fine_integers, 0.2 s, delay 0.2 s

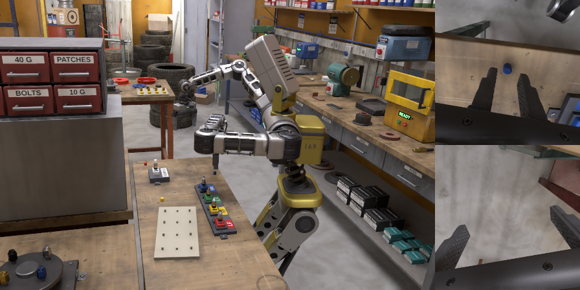R 478 -355 132, 0 0 -100, 75 66 0, 110. L 312 -67 48, 0 0 -100, -15 99 0, 29. Base. Camera 307 1503 757, 0 -93 -36, -100 -1 4
47819,-35514,13166,12903,28629,35,11000,31155,-6704,4776,-2398,31308,1,2860,0,0,0

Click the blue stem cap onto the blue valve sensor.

47818,-35518,13159,12907,28629,39,11000,31265,-6661,3670,-2390,31305,-34,2860,0,-4,1
